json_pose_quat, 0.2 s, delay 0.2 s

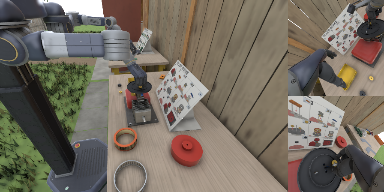R 504 -23 221, 0 0 -100, 65 -76 0, 10, tips 15 29 124, 15 65 126, 7 43 74, -10 40 66, -22 39 60. L 464 312 322, 0 0 -100, -91 42 0, 94, tips 15 7 124, 24 -102 125, 6 -101 125, -10 -40 66, -21 -39 59. Base. Camera 380 -688 606, 18 81 -56, 98 -21 1
{"right": {"position": [0.504, -0.023, 0.221], "rotation": [0.002, -0.938, -0.346, 0.001], "gripper": 0.010, "thumb": [0.015, 0.029, 0.124], "index": [0.015, 0.065, 0.126], "middle": [0.007, 0.043, 0.074], "ring": [-0.010, 0.040, 0.066], "little": [-0.022, 0.039, 0.060]}, "left": {"position": [0.464, 0.312, 0.322], "rotation": [0.001, -0.539, 0.842, 0.001], "gripper": 0.094, "thumb": [0.015, 0.007, 0.124], "index": [0.024, -0.102, 0.125], "middle": [0.006, -0.101, 0.125], "ring": [-0.010, -0.040, 0.066], "little": [-0.021, -0.039, 0.059]}, "base": [0.000, 0.000, 0.000]}

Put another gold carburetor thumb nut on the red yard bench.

{"right": {"position": [0.504, -0.024, 0.220], "rotation": [0.000, -0.710, -0.704, 0.003], "gripper": 0.000, "thumb": [0.016, 0.044, 0.120], "index": [0.018, 0.048, 0.121], "middle": [0.007, 0.043, 0.071], "ring": [-0.010, 0.040, 0.063], "little": [-0.021, 0.039, 0.057]}, "left": {"position": [0.464, 0.311, 0.322], "thumb": [0.015, 0.008, 0.125]}}
